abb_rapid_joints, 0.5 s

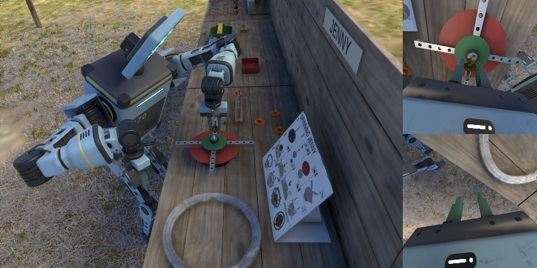R joints 139 69 -95 122 -75 99 -22, 402 -328 1046, 0 -1 -100, 97 -25 0, 34. L joints 139 25 -102 105 110 -83 14, 451 72 1027, 0 0 -100, -89 -46 0, 26. Torso joints 411. Base. Camera 1047 -766 1811, -49 61 -62, 82 57 -8
T_ROB_R: MoveAbsJ [138.5,69.0,-95.0,121.8,-75.0,99.5,-21.7], vmax, fine, tool0;
T_ROB_R: g_MoveTo 33.7;
T_ROB_L: MoveAbsJ [139.4,24.7,-101.9,104.8,110.1,-83.4,14.4], vmax, fine, tool0;
T_ROB_L: g_MoveTo 25.9;
Set_torso [411.3];
Set_base [0.0,0.0,0.0];

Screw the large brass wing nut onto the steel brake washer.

T_ROB_R: MoveAbsJ [138.3,69.0,-95.1,121.8,-75.1,99.3,-21.7], vmax, fine, tool0;
T_ROB_L: MoveAbsJ [138.0,24.4,-102.4,104.9,109.0,-82.2,14.1], vmax, fine, tool0;
T_ROB_L: g_MoveTo 0.1;
Set_torso [412.7];
